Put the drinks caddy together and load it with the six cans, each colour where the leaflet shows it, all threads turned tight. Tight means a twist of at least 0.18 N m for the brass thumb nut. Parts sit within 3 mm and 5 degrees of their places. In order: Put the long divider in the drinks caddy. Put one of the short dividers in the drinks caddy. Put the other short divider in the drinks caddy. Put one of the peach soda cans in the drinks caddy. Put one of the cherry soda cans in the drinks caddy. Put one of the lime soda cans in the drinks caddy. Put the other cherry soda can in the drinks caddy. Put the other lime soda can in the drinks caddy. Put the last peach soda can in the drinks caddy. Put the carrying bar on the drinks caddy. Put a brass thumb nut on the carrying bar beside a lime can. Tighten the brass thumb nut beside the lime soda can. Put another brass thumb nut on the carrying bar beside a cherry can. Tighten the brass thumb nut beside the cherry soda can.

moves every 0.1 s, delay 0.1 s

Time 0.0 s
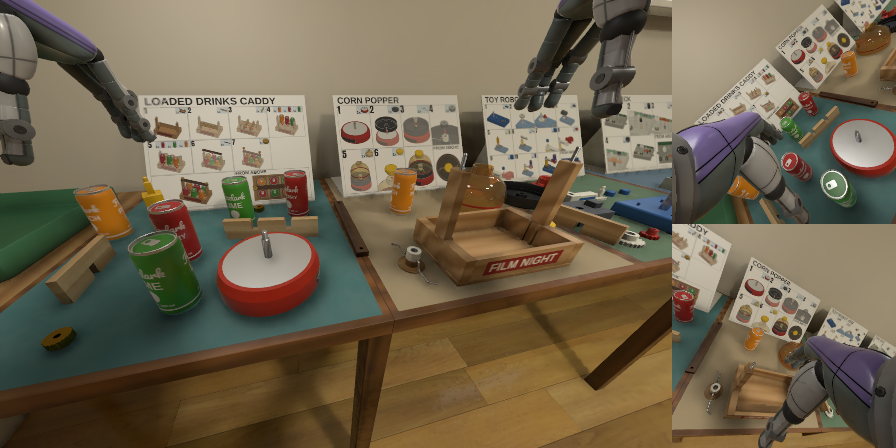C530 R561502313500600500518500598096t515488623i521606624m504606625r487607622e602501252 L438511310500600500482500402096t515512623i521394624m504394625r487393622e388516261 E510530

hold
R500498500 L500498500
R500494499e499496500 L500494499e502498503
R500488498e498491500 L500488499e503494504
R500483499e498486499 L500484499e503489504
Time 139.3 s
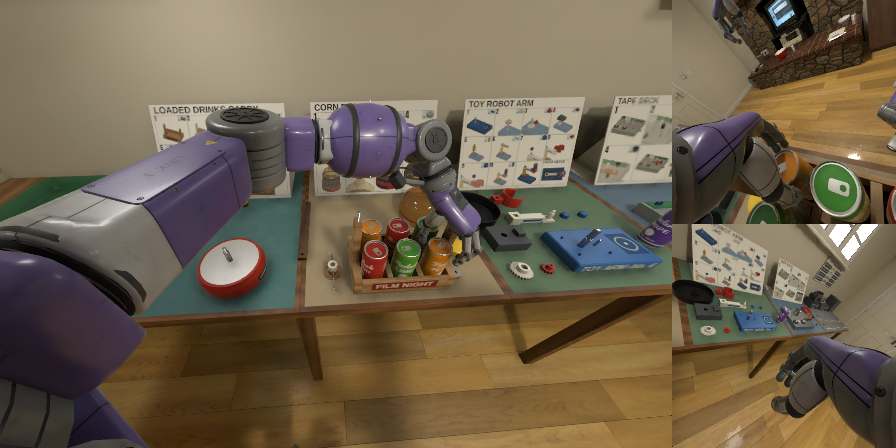C544 R628554245500600500576500566022t515528625i523565625m506565625r490540566e610532158 L559590324500600501425499566062t515492625i524415626m506415626r490459565e474534320 E529544

L465478519500491500500r500500501e461484505
L454486526499488500500e454487504
L450492528499488500500t500499500i500501500m500503500
L450497527499488500500t500493500i500507500m500505500
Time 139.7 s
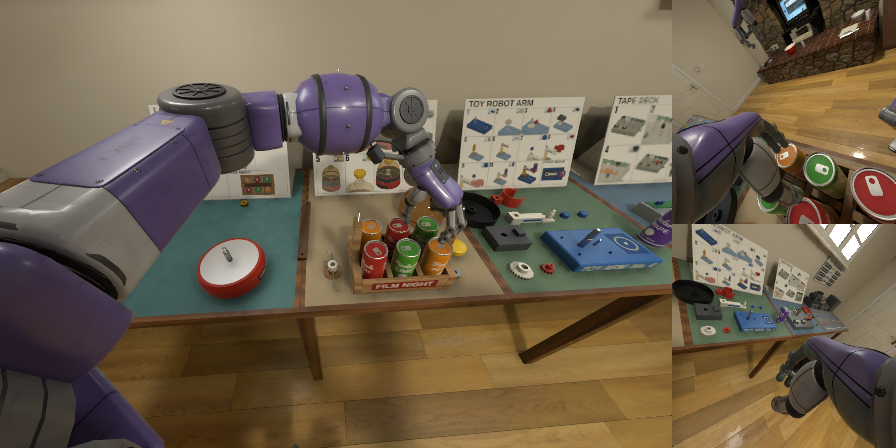C544 R628554245500600500576500566022t515528625i523565625m506565625r490540566e610532158 L547581331500600501418500557062t515492625i524415626m506415626r490460566e460528322 E529544

L450499527500488501500t500490500i500510500m500505500
L449500527500488501500t500496500i500504500m500506500e459497493
L450500526499488500500t500497500i500504500m500505500
L449500528499487500500i500503499m500501499
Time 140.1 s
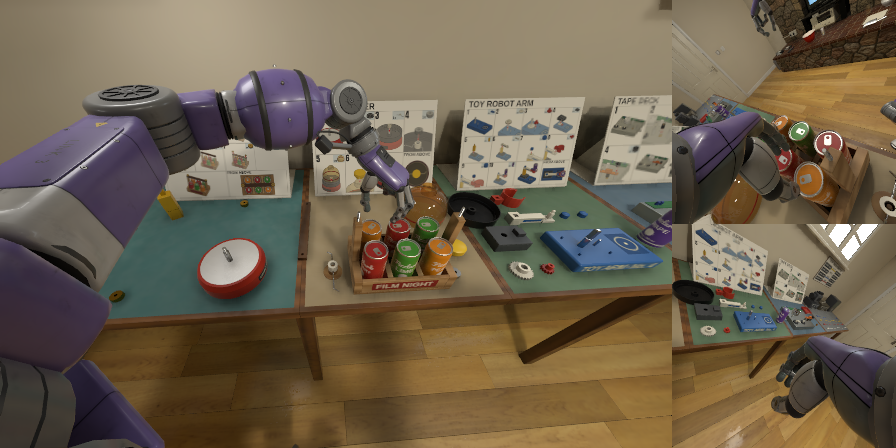C544 R628554245500600500576500566022t515528625i523565625m506565625r490540566e610532158 L526580342500600501409499541048t515484625i524423626m506421626r490460566e441528320 E529544

L450501527500488501500t501493499i499506499m500502499r500500499
L450503527500488501500t500500499i500501500m500501500r500501500
L451507527500488500500t500494499i500502500m500504500r500500499e475501489
L452513526500488500500t500501500i500498500m500501500r500500501
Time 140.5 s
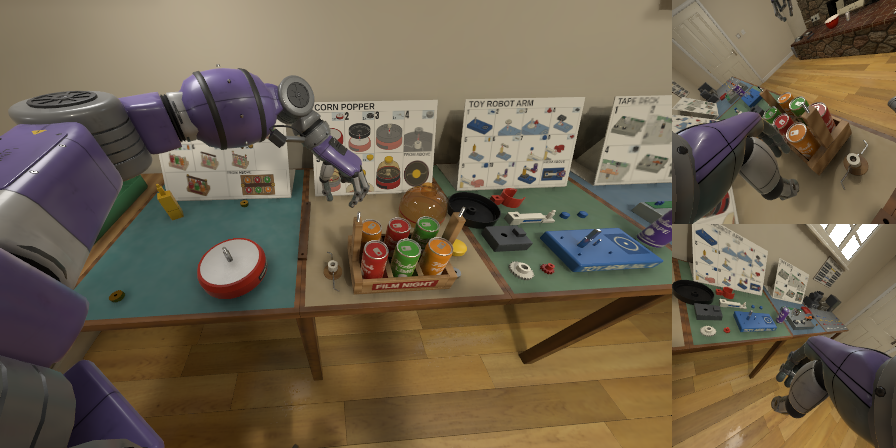C544 R628554245500600500576500566022t515528625i523565625m506565625r490540566e610532158 L507580352500600500403500526041t515481624i524427625m506423625r490460566e426530315 E529544

L455520525500488500500
L461531521500488501500
L470537516500489501500
L482535509500491500500
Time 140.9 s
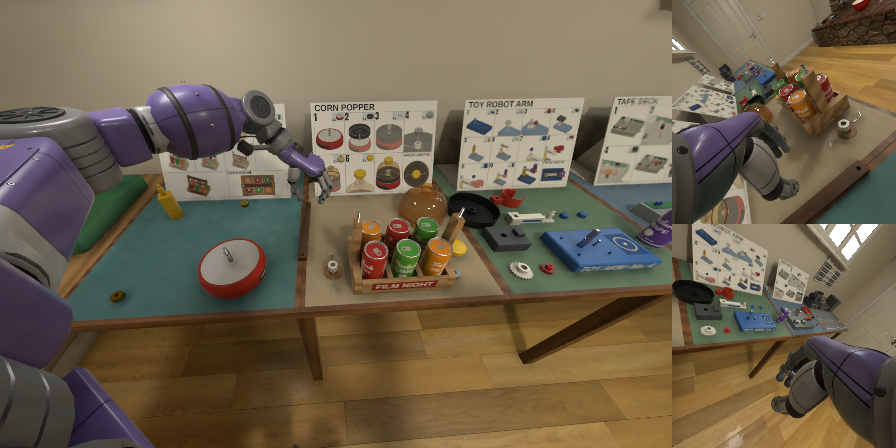C544 R628554245500600500576500566022t515528625i523565625m506565625r490540566e610532158 L485589364500600500400500506041t515481624i524425625m506425625r490460567e418533311 E529544

L491527504500494500500
L498514501501497500500
L500505501
hold
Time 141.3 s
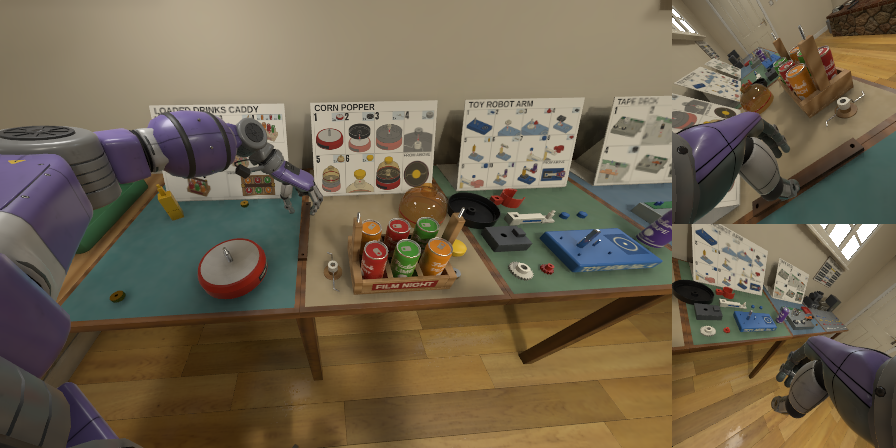C544 R628554245500600500576500566022t515528625i523565625m506565625r490540566e610532158 L480601366500600500400500497041t515481624i524425625m506425625r490460567e416537310 E529544

L500500500
L500502499
L501510500e502500501
L501518500e505503504
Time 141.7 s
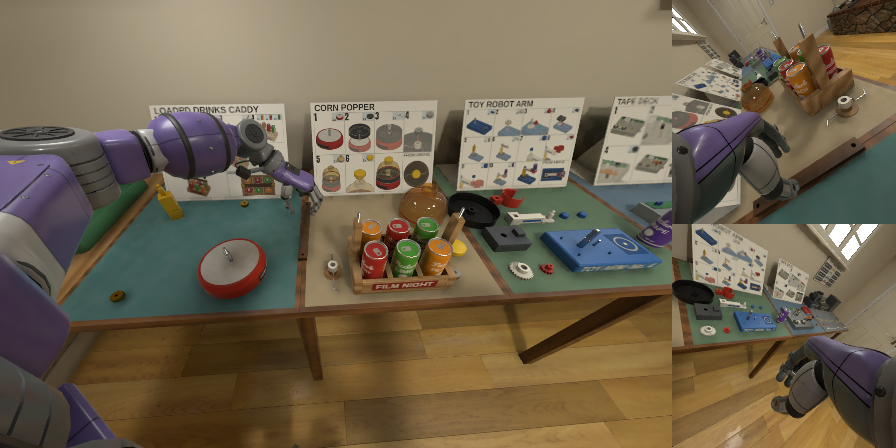C544 R628554245500600500576500566022t515528625i523565625m506565625r490540566e610532158 L480601366500600500400500496041t515481624i524425625m506425625r490460567e416537310 E529544

L501524500
L500526500
L500523500
L500517500
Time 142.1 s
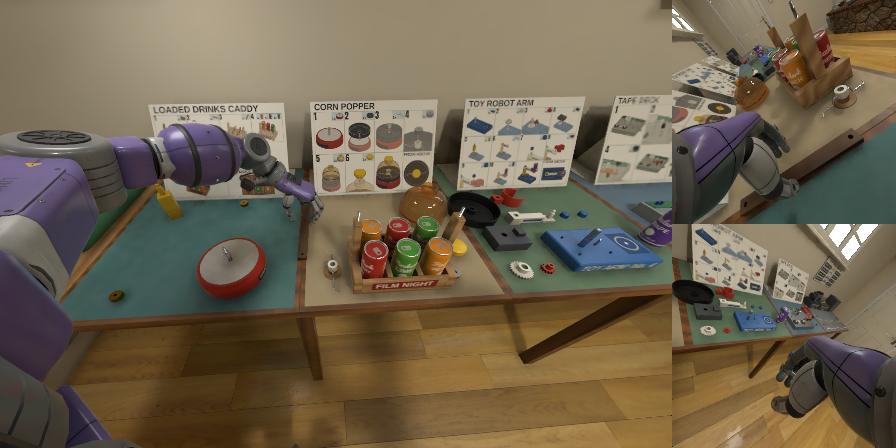C544 R628553245500600500576500566022t515528625i523565625m506565625r490540566e610532158 L480610366500600500400500497041t515481624i524425625m506425625r490460567e418539310 E529544

L500508500
hold
L500500500
hold
hold
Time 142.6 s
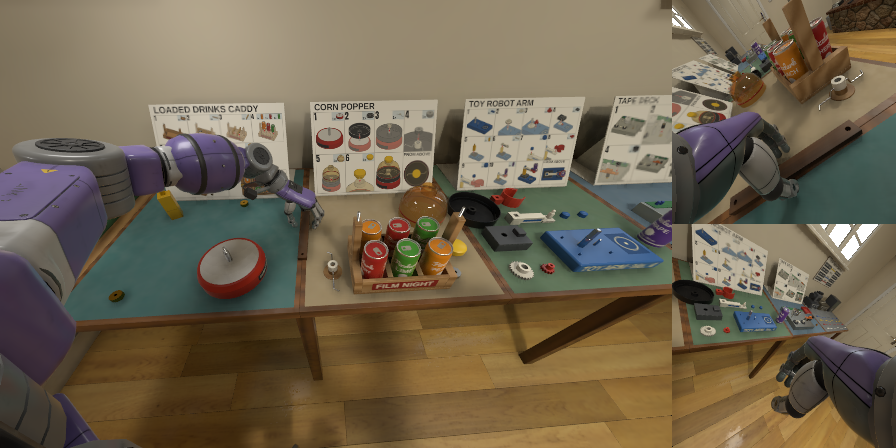C544 R628553245500600500576500566022t515528625i523565625m506565625r490540566e610532158 L480615366500600500400500497041t515481624i524425625m506425625r490460567e419541311 E529544

L500502500499499500500
L500505500
L500506501500500500500
L500506501
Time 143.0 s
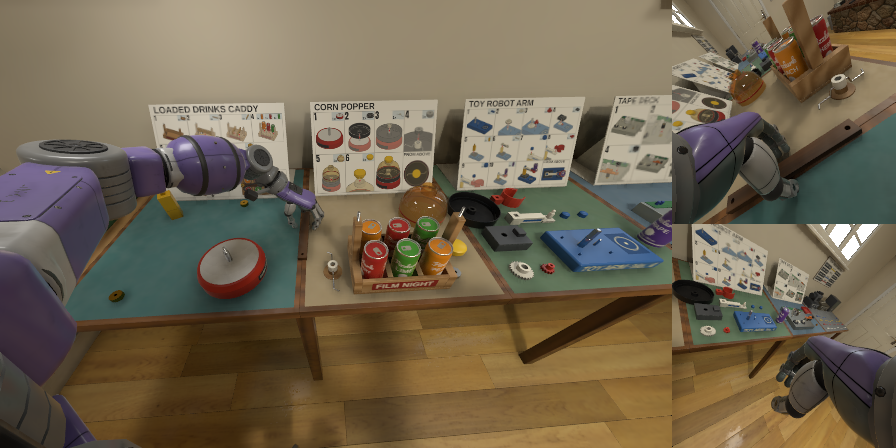C544 R628553245500600500576500566022t515528625i523565625m506565625r490540566e610532158 L480616366500600499400500496041t515481624i524425625m506425625r490460567e420542311 E529544

L500505500
L500500500
hold
hold
hold
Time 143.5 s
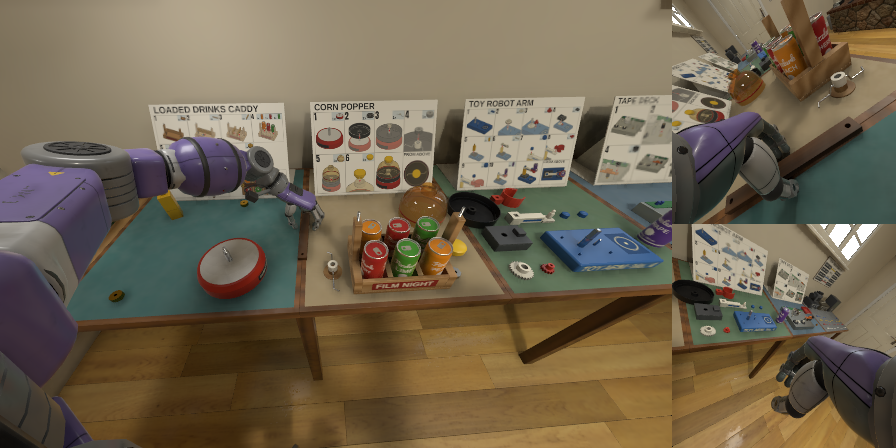C544 R628553245500600500576500566022t515528625i523565625m506565625r490540566e610532158 L480617366500600500400500496042t515482624i524425625m506425625r490460567e420542311 E529544

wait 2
L499500500
hold
Lt500498500i500502500m500502500
Lt500496500i500504500m500504500
Lt500496500
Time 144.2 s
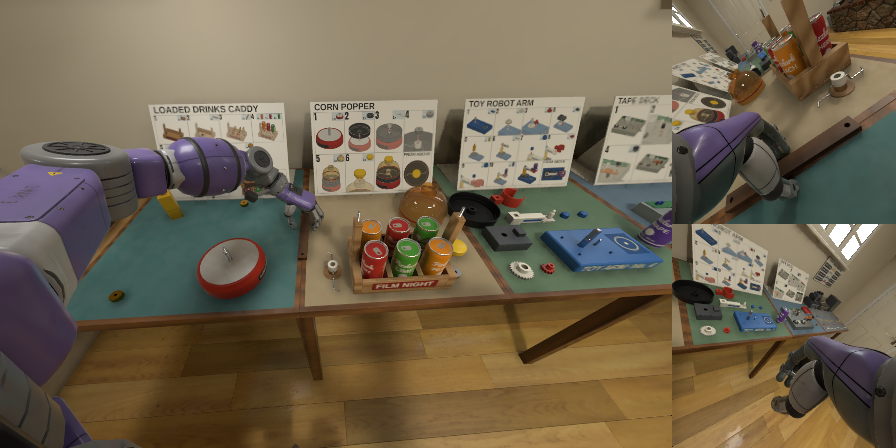C544 R628553245500600500576500566022t515528625i523565625m506565625r490540566e610532158 L480617367500600500400500496041t515481624i524425625m506425625r490460567e420542311 E529544

Lt500496500i500504500m500504500
Lt500497500i500504500m500504500
Lt500497500i500504500m500504500
Lt500497500i500504500m500504500
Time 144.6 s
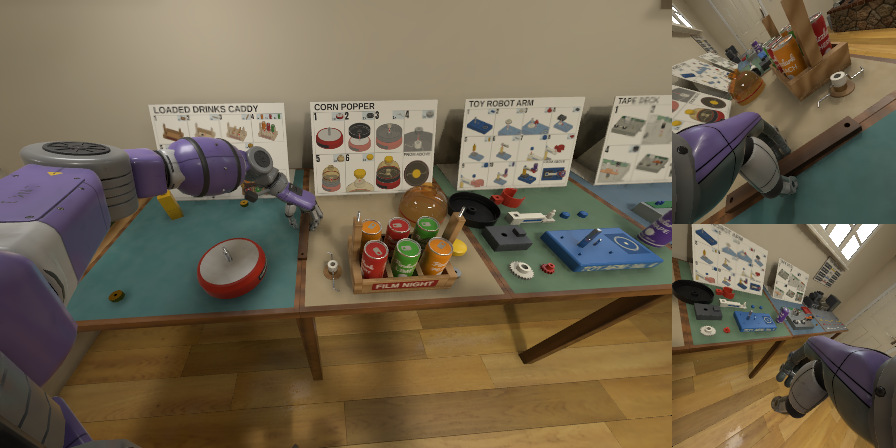C544 R628553245500600500576500566022t515528625i523565625m506565625r490540566e610532158 L480617366500600500400500496031t515477624i524430625m506431625r490460567e420542311 E529544

Lt500496500i500504500m500504500
Li500504500m500504500
Lt500496500i500504500m500504500
Lt500496500i500504500m500504500
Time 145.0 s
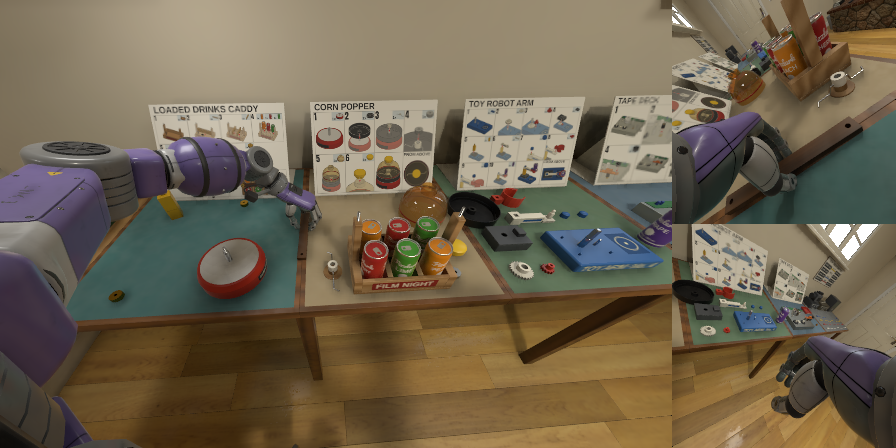C544 R628553245500600500576500566022t515528625i523565625m506565625r490540566e610532158 L480617367500600500400500496023t515473624i524435625m506435625r490460567e420542311 E529544

Lt499500500i500499500m500499500
Lt500494498i500502499m500502499r500500499
Lt500489497i499504499m500504498r500500497
L499498500t501485496i499507498m500507497
L500489500r500500497
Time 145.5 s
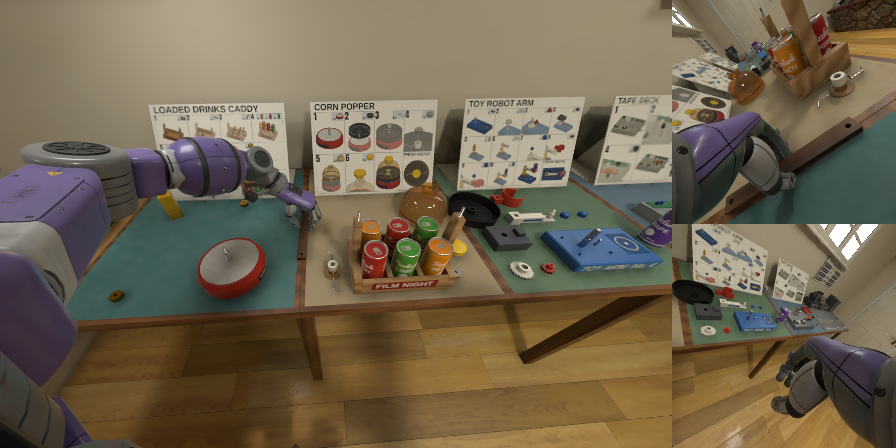C544 R628553245500600500576500566022t515528625i523565625m506565625r490540566e610532158 L480617366500600500400500496020t515472624i524436625m506436625r490460565e420542311 E529544

L500479500i499507498m499508498r500500497
L500476500r500500497
L500479500r500500497
L500488500m500507497r500500497
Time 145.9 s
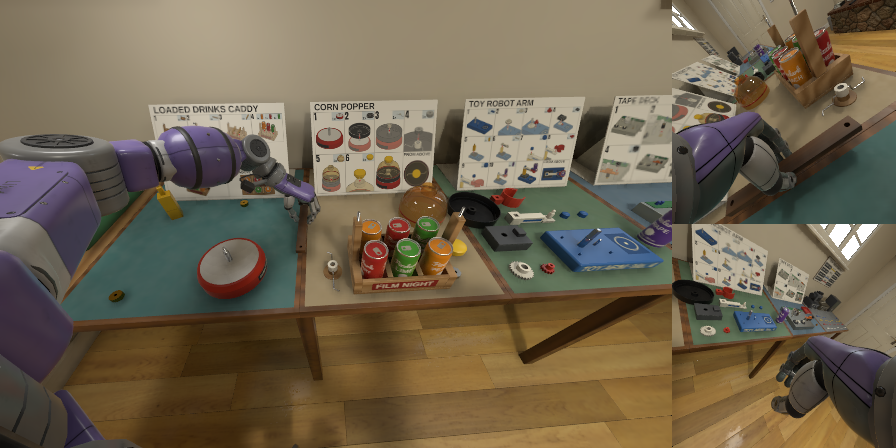C544 R628553245500600500576500566022t515528625i523565625m506565625r490540566e610532158 L480609367500600500400500496019t515471624i523437625m506437626r490460561e418539310 E529544

hold
Lr500499497
hold
L500498500500499500500
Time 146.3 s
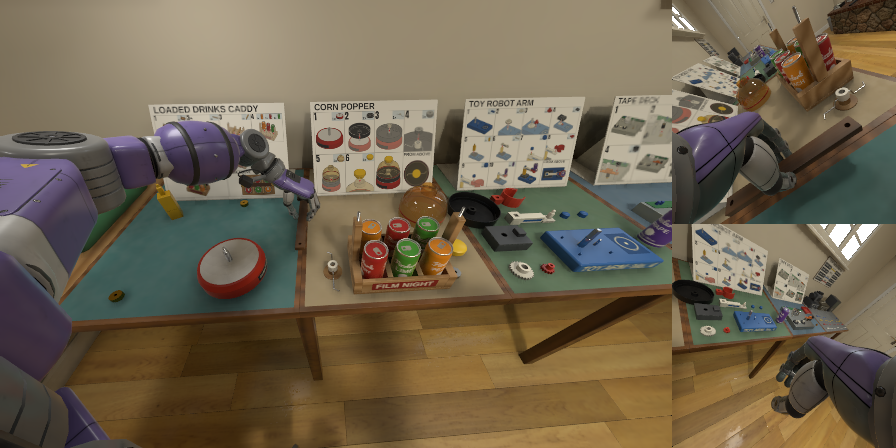C544 R628553245500600500576500566022t515528625i523565625m506565625r490540566e610532158 L479607367500600500400500496019t515472624i523437625m506437625r490459557e417538310 E529544

L501489500500495500500r500499499
L501477500501490500500
L502466499501486499500
L503459497500482499500
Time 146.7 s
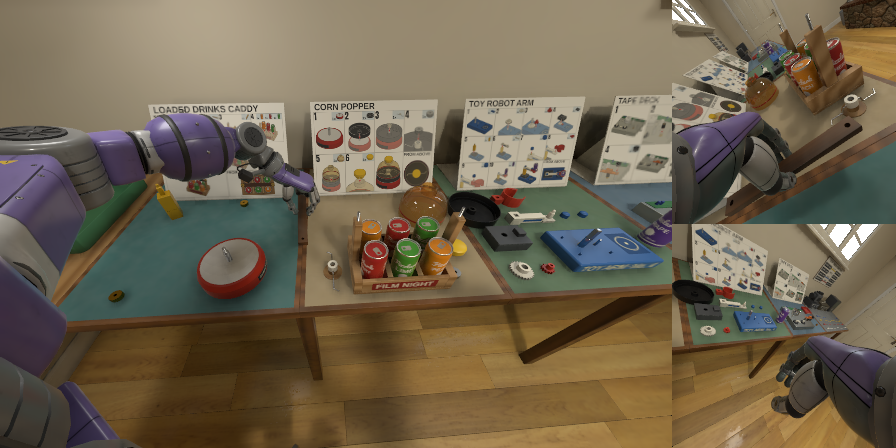C544 R628553245500600500576500566022t515528625i523565625m506565625r490540566e610532158 L480600366500600500401500486019t515472624i523437625m506437625r490458556e415536309 E529544

L506455496500480499500e486480491
L509455495500480500500e489481492
L512456493500480500500
L515459491500480500500
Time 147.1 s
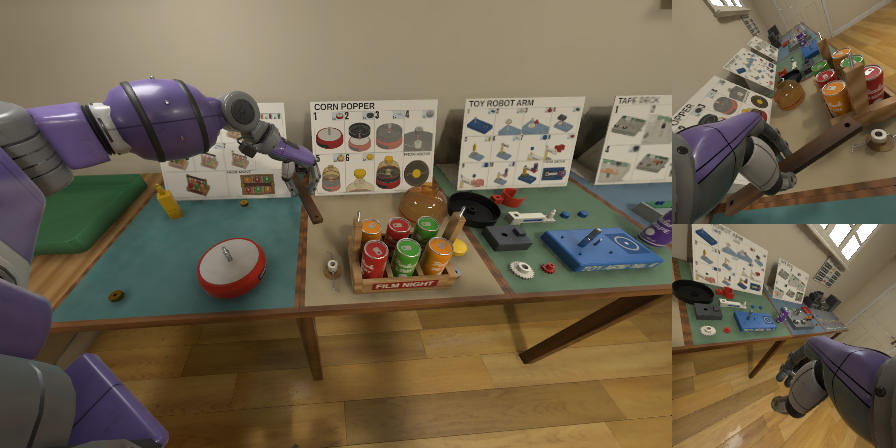C544 R628553244500600500576500566022t515528625i523565625m506565625r490540566e610532158 L483581365500600501409501459019t515472624i523437625m506437625r490458556e409529304 E529544

L520461489500480499500
L525464486500480499500
L530470484500480500500
L533476482500480500500
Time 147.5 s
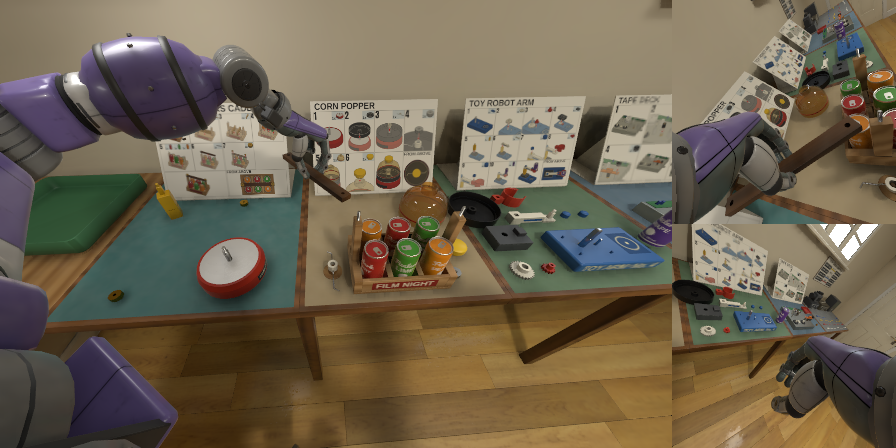C544 R628553245500600500576500566022t515528625i523565625m506565625r490540566e610532158 L492565359501600502425501434019t515472624i523437625m506437625r490458556e409524304 E529544

L536483480500480499500
L539488478500480499500
L540494478500480500500e536482518
L540497478500480500500
